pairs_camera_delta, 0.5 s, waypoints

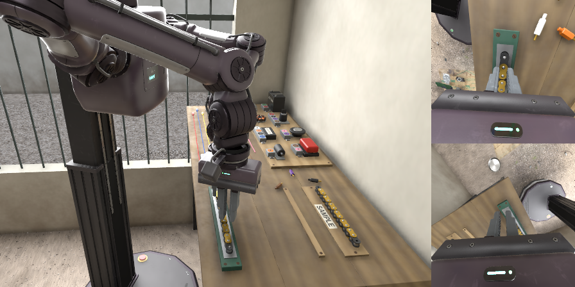R 24 140 637, -2 90 44, -95 -16 28, 10. L 10 146 964, -3 90 44, 99 -2 11, 15. Base. Camera 596, 2 -90 -44

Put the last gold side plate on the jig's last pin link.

L: position x=+0 y=+0 z=+0 rotation rx=+0.1 ry=+0.0 rz=+0.1 grip=+15 | base forward=+0 left=+0 turn_left=+0.0
